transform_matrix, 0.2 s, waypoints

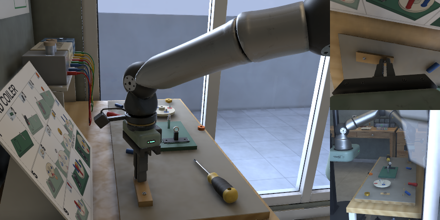R 612 -91 46, 0 0 -100, 25 -97 0, 7. Base. Camera 702 558 429, -20 -92 -32, -98 20 3
matrix: 0.967 0.253 0.000 0.612 0.253 -0.967 0.001 -0.091 0.000 -0.001 -1.000 0.046; gripper: 0.007
base: 0.000 0.000 0.000

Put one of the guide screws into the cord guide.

matrix: 0.967 0.253 0.000 0.612 0.253 -0.967 0.002 -0.091 0.000 -0.002 -1.000 0.054; gripper: 0.000
